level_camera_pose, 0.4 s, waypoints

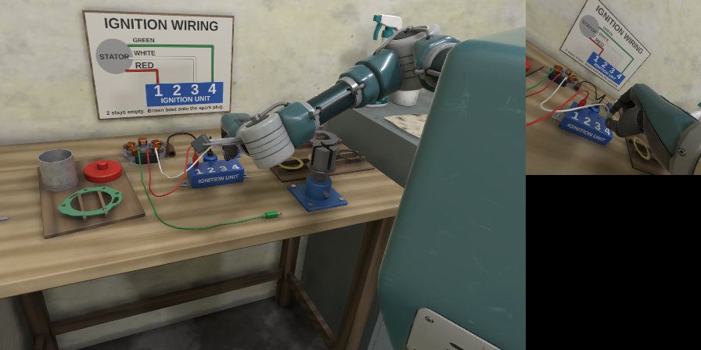R -51 343 719, -18 84 51, -26 -54 80, 1, tips 15 36 124, 16 58 125, 7 45 63, -10 43 56, -22 42 51. Base. Camera 427, 4 48 88, 100 -8 0
R487586430482584551474446580001t500500500i500500500m500500500r500500500l500500500 B500500500

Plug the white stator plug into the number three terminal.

R486584436455581538500458591000t502512496i502489496m500499501l501499500
